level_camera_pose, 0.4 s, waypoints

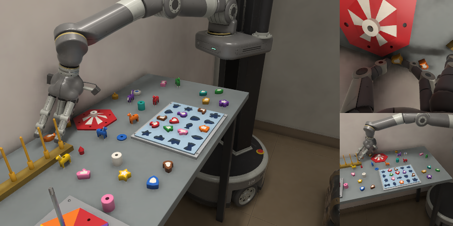R -369 449 773, -28 96 3, -9 0 -100, 26, tips 0 -26 176, 30 125 157, 0 24 179, -30 124 157. Base. Camera 1278, -1 49 87, 100 2 0
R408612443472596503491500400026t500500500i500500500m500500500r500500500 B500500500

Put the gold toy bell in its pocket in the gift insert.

R413604444473596508470500404012t500502499i500489509m500495498r500490509
